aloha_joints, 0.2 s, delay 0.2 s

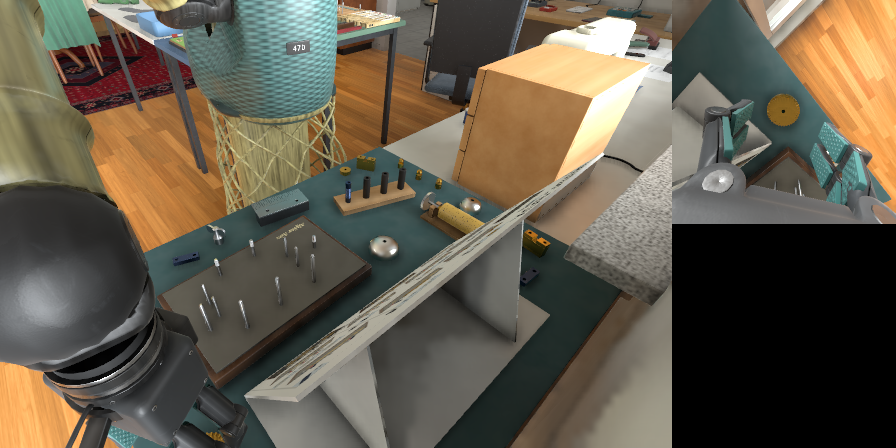R joints 124 27 15 73 -33 -58 51, 889 -428 104, -2 0 -100, -71 -70 1, 84. Torso joints 574. Base. Camera 1069 -358 470, -67 35 -65, 47 88 -1
[2.169, 0.470, 0.254, 1.269, -0.569, -1.006, 0.882, 0.75, 0.574, 0.000, 0.000, 0.000]

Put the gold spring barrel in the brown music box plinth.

[2.100, 0.457, 0.243, 1.260, -0.564, -0.925, 0.888, 0.75, 0.574, 0.000, 0.000, 0.000]
